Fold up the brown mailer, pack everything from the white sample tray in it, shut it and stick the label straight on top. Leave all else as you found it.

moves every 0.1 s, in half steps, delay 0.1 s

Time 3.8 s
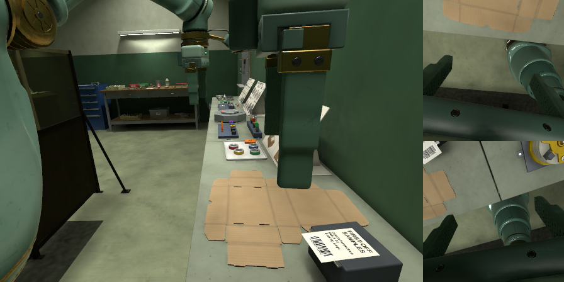C518 R515518300501600500485500401110e470453244 L491520404500600499485499401110e431435430

B501524504
B502528504
B502531505
B502535506
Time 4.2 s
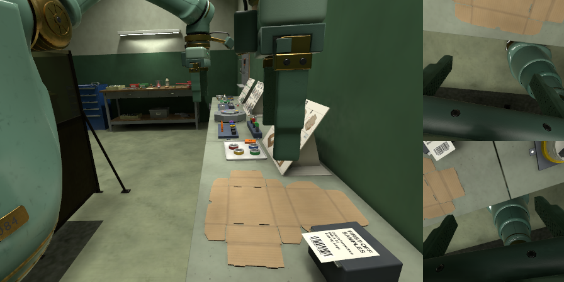C518 R518518314501600500486500401110e474453258 L493521418500600499486499401110e432435443

B503540506
B503542506
B502545507
B503547508
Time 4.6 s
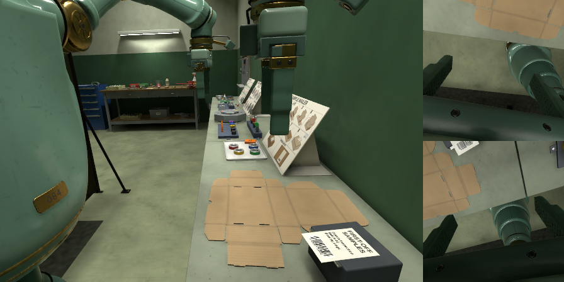C518 R522518334501600500488500401110e479453277 L495521438500600499488499401110e433435461

B503549508
B503551508
B503552508
L499500502 B503551508
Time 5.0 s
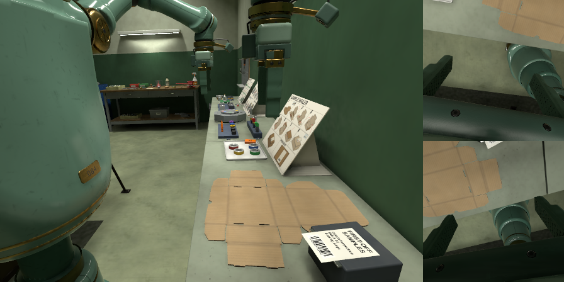C518 R525518356501600500490500400110e483453295 L496521458500600499490499400110e434435478

B503552508
R498498496502500501500 B503552508
B503550508
R500500500 B503549508
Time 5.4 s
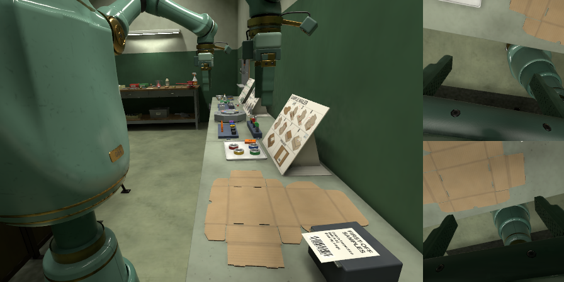C518 R529518384500600500493500400110e489453324 L497521485500600499493499400110e434435506

B503547508
B503545507
B502542507
B502540506
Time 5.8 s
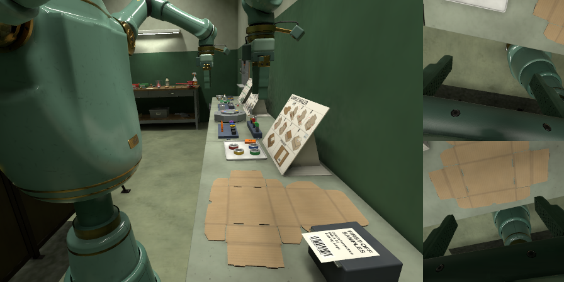C518 R532518405500600500495500400110e492453345 L497521506500600499495499400110e434435526

B502536506
B502532505
B502528504
B502523504
